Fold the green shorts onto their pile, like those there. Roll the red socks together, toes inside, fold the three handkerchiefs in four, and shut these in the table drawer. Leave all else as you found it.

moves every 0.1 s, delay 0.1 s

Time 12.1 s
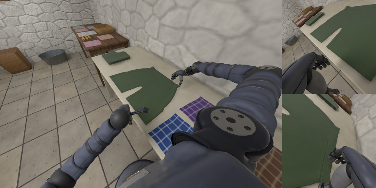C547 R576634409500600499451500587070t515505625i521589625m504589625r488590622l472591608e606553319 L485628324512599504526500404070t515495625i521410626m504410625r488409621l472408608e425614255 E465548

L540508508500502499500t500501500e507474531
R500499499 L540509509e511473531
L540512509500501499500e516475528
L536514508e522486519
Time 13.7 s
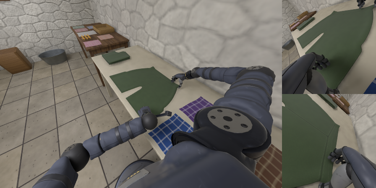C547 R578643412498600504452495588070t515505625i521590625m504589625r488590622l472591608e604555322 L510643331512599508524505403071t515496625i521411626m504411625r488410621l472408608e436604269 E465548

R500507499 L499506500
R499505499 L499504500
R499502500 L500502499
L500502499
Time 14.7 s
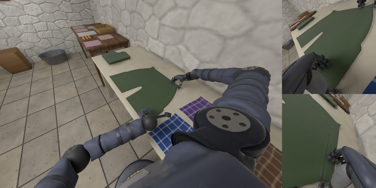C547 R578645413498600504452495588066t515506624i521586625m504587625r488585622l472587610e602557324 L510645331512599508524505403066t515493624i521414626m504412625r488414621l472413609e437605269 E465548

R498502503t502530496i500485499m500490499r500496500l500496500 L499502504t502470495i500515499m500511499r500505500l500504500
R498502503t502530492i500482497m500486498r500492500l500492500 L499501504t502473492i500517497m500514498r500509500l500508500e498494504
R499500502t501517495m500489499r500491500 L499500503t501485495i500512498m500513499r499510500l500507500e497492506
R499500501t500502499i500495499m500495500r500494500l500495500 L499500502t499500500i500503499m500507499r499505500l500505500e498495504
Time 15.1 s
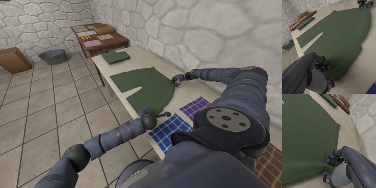C547 R577646413497600505452495588016t517540619i521568624m504574624r488578622l472579610e602557325 L510646332512599509524505403016t517458618i521433623m504423624r488422621l472420609e436603269 E465548

R499500502t498486504i500504501m500501501r500499500l500499500 L499500501t498516506i500495502m500501501r500501500e500498501
R499500502t498479505i500508502m500504502r500502500l500501500 L499501502t498524506i500491502m500499501r500499500l501500500e500499500
R498500502t498483504i500506502m500501502r500499500l500498500 L499501503t498516504i500495502m500502501r500502500l500502500
R498501503t499491502i500504501 L499501503t499510502
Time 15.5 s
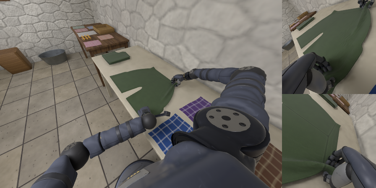C547 R577646414498600505452495588032t516525623i521571625m504574625r488575622l472577610e601558325 L510646334512599509524506403031t516472623i521428625m504426625r487425621l473423609e436602270 E465548

R498501503m500498501 Lt499507502m499502501
Ri500502500 L499502501t499507502
Rt500501500 Lt499507501
Rm499500500 Lt499507501
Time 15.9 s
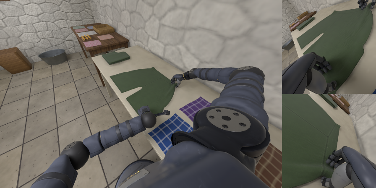C547 R576645415498600505452495588038t515519625i521573625m504572626r488573622l472575610e601558326 L509645334512599508524505403034t516477625i521427626m504428626r487427621l472425609e436602270 E465548

L500503500
Rt500502500 Lt498506501
R500502501t500505499i500498500m500498499r499494500l500494500 Lt499498499i500503499m500502499r500507500l500508500
R499502502t501515497i500493499m501495499 L500503501t500492498i500506499m501503499
Rt502526493i500487497m501492498r500495500 Lt501482496i500510498m501506499r500506500
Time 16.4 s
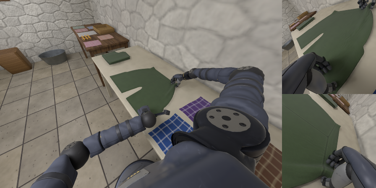C547 R576646415498600505452495588030t515525624i521571625m504570625r487568622l472570610e600558326 L510645334512599508524505403031t515476624i521431625m504430625r487433621l472431610e436602271 E465548

R499501502t503532488i499483495m501490497r500497500l500497500 L499502502t502473491i500514496m500508497
R499501502t502525490i499485496m500491498r500496500l500496500 Lt503471489i500515495m500510497r500502500l501502500
Rt501515494i500489497m500493499r500495500l500495500 L499501501i500511496m500510497r500503500l501503500
R499500501t501515494i500488497m500493499r500495500l501496500 Li499510497r500504500l500504500
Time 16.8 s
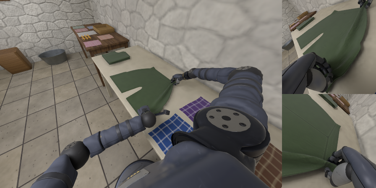C547 R576646416498600505452495588003t517544619i520561623m504562624r487563622l472565610e600558327 L509646335512599508524505403000t517453618i521440623m504438623r488436621l473434609e436602270 E465548

R499501502t501516493i500487496m500492498r500496500l501496500 L499501501t501486494i499512497m500506499r500504500l500504500
R499501503t501518491i499485495m500491497r500496500l500496500 L500501502t502486493i499514496m500507498r500504500l500504500
R499501503i499484495m500491497r500497500l500496500 Lt502484492i500514495m500508498r500504500l500504500e499495504
Rt502519491r500497500 L499501501t502483492i500515495m500508498r500504500l500503500
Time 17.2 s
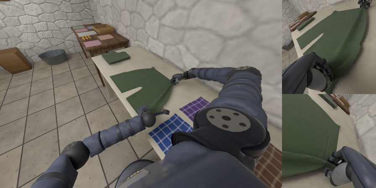C547 R575646417497600505452495588001t517544620i520561624m504560624r487558622l472560610e600558327 L509646336512599509524506403000t517453619i520441624m504440623r488441621l472439609e436601271 E465548

R499501503t502520490i500484494m501491497l500498500 L499501501l500502500
Rt502521490i500483494m501491497r500498500l500498500 L500501501t502482491i499516494m501508497r500503500l500502500
R499502503m500490496r500498500 L500501502t502481490i499517494m501509497r500503500l500503500
Rt502522489 Lt502480490r500503500
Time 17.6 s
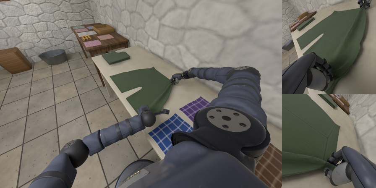C547 R575645417497600505452495588001t518544621i521561625m504559625r487556622l472558610e599559328 L509645336512599509524506403000t517454620i521441625m504442624r488444622l472443610e436600272 E465548

Ri499482493m500490496r500498500l500498500 Li499517493
Rt502523489m501490496 Lt502479489i499518493m500509496r500503500l500501500
Lm500510496l500502500
Ri500481493m501490496r500499500 Lt502478488
Rt502523488 Li499519492r500503499
Ri499480492m501489495r500499500l500499500 Lm501510496
Rt501524487 Ll500501500
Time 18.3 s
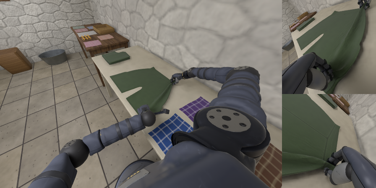C547 R575645418497600505452495588000t518544621i521561626m505558625r487553622l472555610e599559328 L509645336512599509524506403000t517454620i520442625m503443625r487447622l472446610e436600272 E465548

L499502500t503477488
R500500501 L499499501
R500495502 L498494502r500502500
R499491503 L498489504i500520492e500500500
R499489503 L497487504e500498501
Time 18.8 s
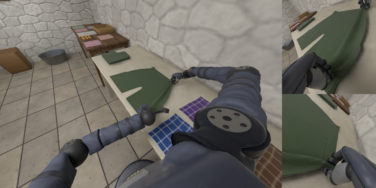C547 R574643418498600504452495588000t518544621i520561626m505557625r487553622l472555610e599558327 L508643337512599508524505403000t518453621i522442626m504443625r487449622l472447609e436600271 E465548

R499488502 L498486503t502477487m501510495
R499487501 L498486503t500476487m501509496r500501500l500501500
R498488501 L498487503
R498488502 L498487503
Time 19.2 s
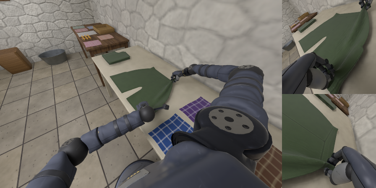C547 R574638419498600505452495588000t518544621i520561626m505557625r487553622l472555610e600557326 L507637338512599508524505403000t520453621i527443626m504447624r487449622l472447610e435598273 E465548

R499491502 L498490502m500508496r500501500l501501500
R500495501 L499495501
Lt499476487
hold
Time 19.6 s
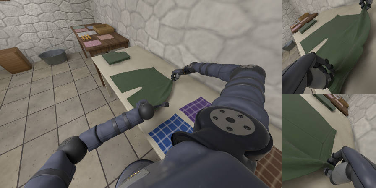C547 R574636419498600505452495588000t518544621i520561626m505557625r487553622l472555610e601556326 L507635339512599508524505403000t520453621i527443626m503447624r487450622l473448610e435597273 E465548

hold
Li492520491
Lt499476486
Li496522491
hold
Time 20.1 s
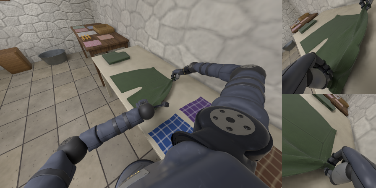C547 R574636419498600505452495588000t518544621i520561626m505557625r487553622l472555610e601556326 L507635339512599508524505403000t515452621i517441626m503448624r487450622l473448610e435597273 E465548

Lt504476487
Lr500501500l500501500
Lm502507497
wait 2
Li503523490
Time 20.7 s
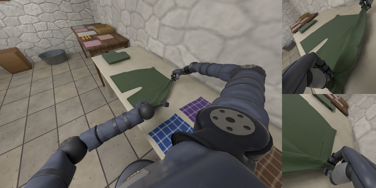C547 R574636419498600505452495588000t518544621i520561626m505557625r487553622l472555610e601556326 L507635339512599508524505403000t516452621i517441626m504448624r487451622l473449609e435597273 E465548

hold
R500499500 L499498500
R498497502500499500500 L499492502500499500500
R497496504499499500500 L498486505499498499500
R496495504499499499500 L497483507499498499500e500490507
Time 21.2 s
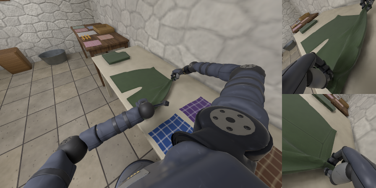C547 R573635420497600504451495587000t518544621i520561626m505557625r487553622l472555610e600556327 L507632340513599508525505403000t516452621i517441626m504448624r487451622l473449609e435596274 E465548

R496495504499499499500 L496483507499498499500e497485509
R496495505499499499500 L496484507499498499500e495480511
R496495505499499499500 L496484508499498499500e495477512
R496495504499499500500 L496484509499498499500e496477511
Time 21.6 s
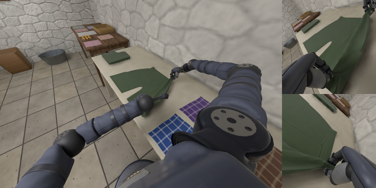C547 R572633422499600503450497587000t518544621i520561626m505557625r487553622l472555610e599556328 L505625343514599507528503404000t516452621i517441626m504448624r487451622l473449609e434590278 E465548

R497495504499499500500 L496485510499498499500e498482508
R497495505499499499500 L495486511500498499500e498482507
R496495505499498499500 L494486511500497499500e496479507
R496495505 L493487512499497499500e497476508
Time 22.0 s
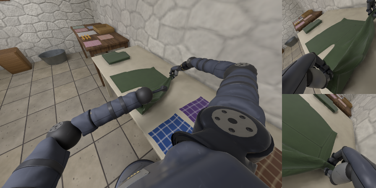C547 R570631424500600501448499585000t518544621i520561626m505557625r487553622l472555610e596557331 L503618348515599507532502405000t516452621i517441626m504448624r487451622l473449609e432579282 E465548

R496496504 L494489512499498498500e498479507
Ri500480492 L496493507e498487504
L499497502
Rr500499500
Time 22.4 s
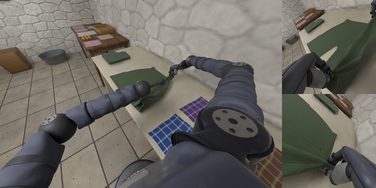C547 R569630425500600500448499585000t519544621i522561626m505557625r487553622l472555610e595557331 L502615352517598506534500406000t516452621i517441626m504448624r487451622l473449609e432573284 E465548

R500499500
Rm500489495l500499500
R499499500499499500500
hold
Rt501525487
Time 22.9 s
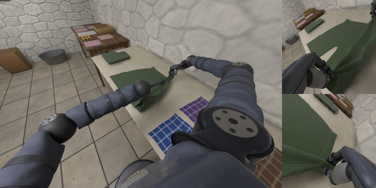C547 R569630425500600500447500585000t519544621i522560626m505557625r487552622l472554610e594557332 L502615352517598506534500406000t516452621i517441626m504448624r487451622l473449609e432573284 E465548

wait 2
Ri497479492
B504500500
Rt501525487 B515500500
Rr500499500l500499500 B529500500
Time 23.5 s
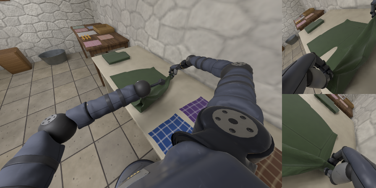C547 R569630426499600500447500585000t518544621i518560626m505556625r487552622l472554610e593557334 L501615352516598506534501406000t516452621i517441626m504448624r487451622l473449609e430573286 E465548

B542500500
Rt502526486m500489495 B552500500
B558500500
R500500500 B560500500
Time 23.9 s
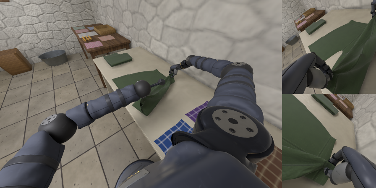C547 R569630425500600500447500585000t517544622i518560626m504556625r487551622l472553610e593557335 L502615352516598506534500406000t516452621i517441626m504448624r487451622l473449609e430573287 E465548

Ri502478491 B557500500
B550500500
B539500500
B527500500
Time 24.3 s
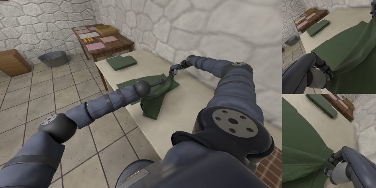C547 R569630425500600499447501585000t519544622i521560626m504556625r487551622l472553610e594557332 L502615351517598506534500406000t516452621i517441626m504448624r487451622l473449609e431573285 E465548

B513500500
hold
hold
hold
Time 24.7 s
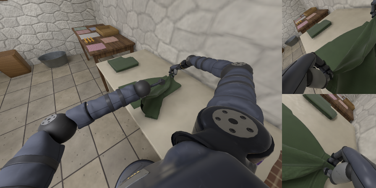C547 R569630425500600500447500585000t519544622i521560626m504556625r487551622l472553610e595557332 L502615352517598506534500406000t516452621i517441626m504448624r487451622l473449609e432573284 E465548

hold
hold
hold
hold
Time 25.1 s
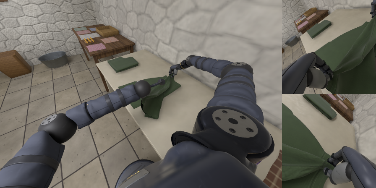C547 R569630425500600500447500585000t519544622i521560626m504556625r487551622l472553610e595557331 L502615351517598506534500406000t516452621i517441626m504448624r487451622l473449609e432573284 E465548

hold
hold
hold
R501500499 B501500500
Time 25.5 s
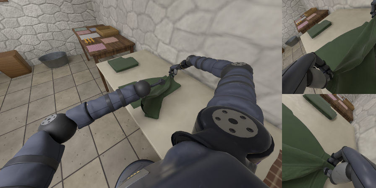C547 R569630425500600500447500585000t519544622i521560626m504556625r487551622l472553610e594557332 L502615352517598506534500406000t516452621i517441626m504448624r487451622l473449609e432573284 E465548

R502499497 B503500500
R502499496 B504500500
R502500496 B505500500
R503500495 B506500500
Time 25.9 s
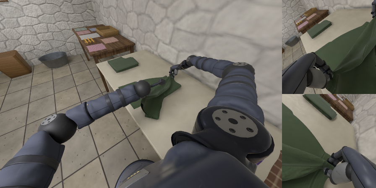C547 R570630424500600500447500585000t519544622i521560626m504556625r487551622l472553610e596556331 L502615352517598506534500406000t516452621i517441626m504448624r487451622l473449609e431573284 E465548

R504500494 B508500500
R505500492 B509500500
R505500492 B510500500
R506499491 B510500500
